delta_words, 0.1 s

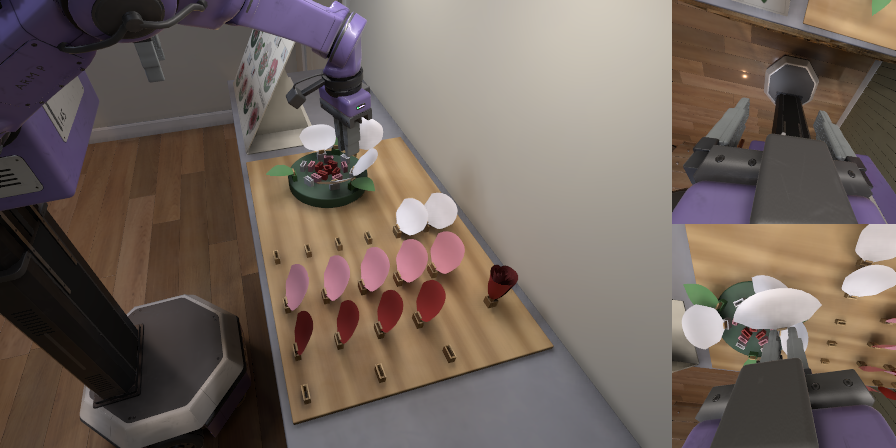R 20 414 629, 8 99 6, 56 0 -83, 13. L -360 299 749, 0 100 0, 30 0 -95, 94. Base. Camera 557, -1 71 71, 100 1 0

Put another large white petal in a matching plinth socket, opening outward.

R left 11 down 20 away 63 ccw 9 close 4 L right 0
